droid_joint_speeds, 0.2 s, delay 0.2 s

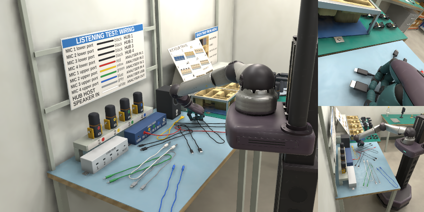R joints 76 100 68 56 65 -92 -29, 359 -524 8, 6 -17 -98, -95 -33 0, 0, tips 18 38 105, 19 52 107, 6 44 65, -10 41 58, -21 40 53. Torso joints 773. Base. Camera 87 1109 729, 27 -90 -35, -96 -27 -4

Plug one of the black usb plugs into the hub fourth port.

[0.00, -0.01, 0.00, 0.01, 0.01, -0.01, 0.00, 1.00, 0.000, 0.000, 0.000, 0.000, 0.000, 0.000, 0.000, 0.005, -0.004, 0.000, 0.000, 0.000, -0.001, 0.003, -0.005, 0.000, 0.000, 0.000, 0.00]
